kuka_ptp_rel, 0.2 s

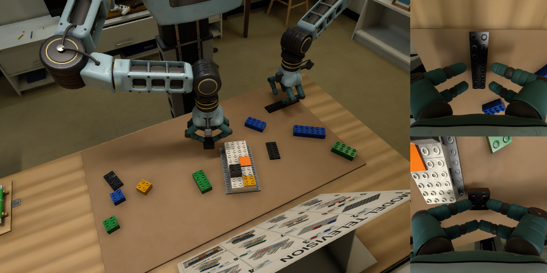R joints 66 39 -93 111 -114 80 6, 385 -107 68, -1 0 -100, -36 -93 1, 20, tips 19 -17 109, 19 19 109, -19 7 104, -19 -7 104. L joints 65 64 -105 129 -125 69 75, 304 212 35, 0 0 -100, 100 4 0, 34, tips 19 25 109, 19 -25 109, -19 -25 110, -19 25 109. Torso joints 740. Base. Camera 879 -294 682, -62 22 -75, 39 92 -5

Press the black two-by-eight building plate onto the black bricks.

R: PTP_REL {A1 0.47, A2 -5.72, A3 0.69, A4 -7.49, A5 1.27, A6 0.00, A7 -3.23}
R: GRIP(5.2)
R: SET_thumb({thumb_x 0.0, thumb_y 1.0, thumb_z -0.5})
R: SET_index({index_x 0.0, index_y -1.0, index_z -1.0})
R: SET_middle({middle_x 0.0, middle_y -1.4, middle_z -0.3})
R: SET_ring({ring_x 0.0, ring_y 1.4, ring_z -0.3})
L: PTP_REL {A1 -0.05, A2 -0.17, A3 0.01, A4 -0.10, A5 -0.04, A6 0.02, A7 0.09}
L: GRIP(34.2)
